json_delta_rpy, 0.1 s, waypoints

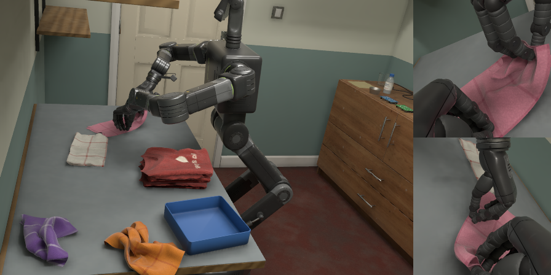R 350 -126 62, 3 2 -100, 77 64 4, 0, tips 17 42 122, 21 57 125, 4 56 125, -12 53 122, -28 54 110. L 426 -30 20, -5 -13 -99, -50 86 -9, 0, tips 15 -41 124, 21 -51 126, 4 -50 125, -13 -51 122, -27 -53 110. Base. Camera 586 1742 784, -26 -88 -40, -96 23 13

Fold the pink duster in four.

{"right": {"position": {"x": -0.2, "y": -0.4, "z": 0.6}, "rotation": {"roll": -0.2, "pitch": 0.1, "yaw": -0.1}, "thumb": {"thumb_x": -0.2, "thumb_y": 5.7, "thumb_z": -1.7}, "index": {"index_x": -0.2, "index_y": -5.9, "index_z": -2.1}, "middle": {"middle_x": 0.1, "middle_y": -2.9, "middle_z": -1.2}, "ring": {"ring_x": 0.0, "ring_y": 0.9, "ring_z": 0.0}, "little": {"little_x": 0.1, "little_y": 0.0, "little_z": 0.0}}, "left": {"position": {"x": -0.5, "y": -0.3, "z": -2.4}, "rotation": {"roll": 0.4, "pitch": 0.0, "yaw": -0.5}, "thumb": {"thumb_x": 1.1, "thumb_y": -4.0, "thumb_z": -1.1}, "index": {"index_x": -0.7, "index_y": 3.4, "index_z": -1.3}, "middle": {"middle_x": 0.4, "middle_y": 2.0, "middle_z": -0.3}, "ring": {"ring_x": 0.0, "ring_y": 0.1, "ring_z": 0.0}, "little": {"little_x": 0.1, "little_y": 0.0, "little_z": 0.0}}, "base": {"forward": 0.0, "left": 0.2, "turn_left": 0.0}}
